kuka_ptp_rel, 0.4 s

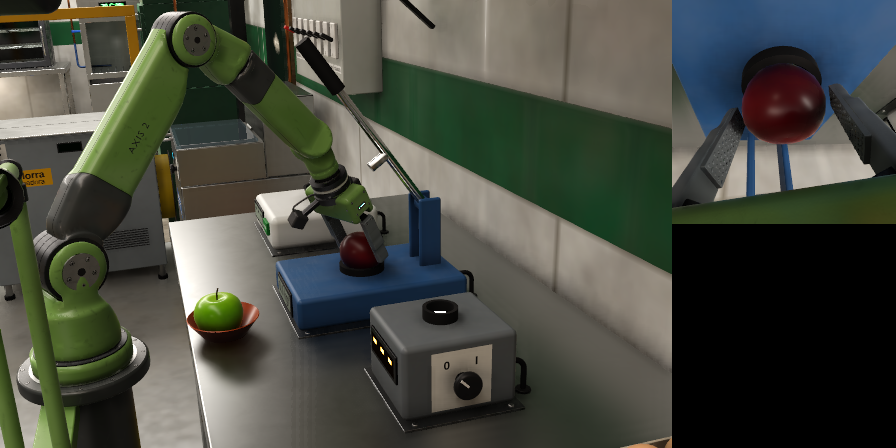R joints -26 33 103 -5 22 -6, 461 229 98, 39 20 -90, -45 89 0, 86. Camera 114 -936 544, 24 92 -31, 96 -26 -4

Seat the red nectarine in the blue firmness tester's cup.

PTP_REL {A1 -0.06, A2 -10.31, A3 5.06, A4 -2.10, A5 6.32, A6 -1.19}
GRIP(104.0)
